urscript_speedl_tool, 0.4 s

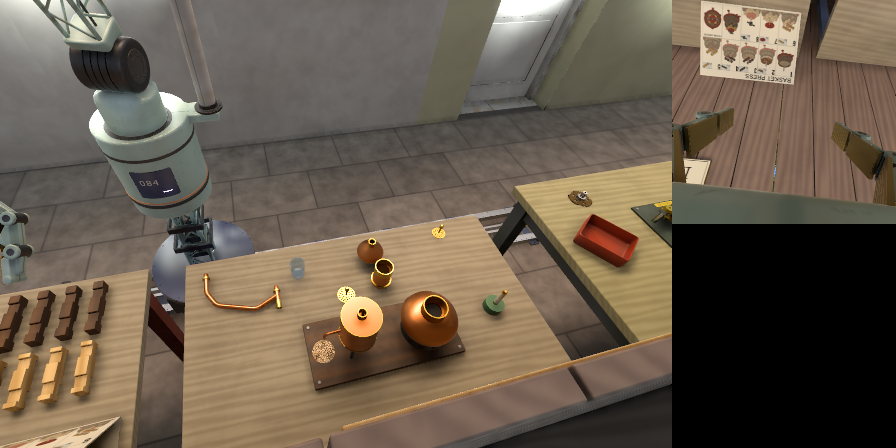R -553 482 234, 20 60 -78, 97 -3 23, 176. Base. Camera 1027, 4 78 63, 100 -5 0

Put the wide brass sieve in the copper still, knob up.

speedl(in_tool([0.076, 0.121, 0.023, -0.24, 0.20, -0.36]), a=5)
rq_move(76)
set_base([0.000, -0.001, -0.001])
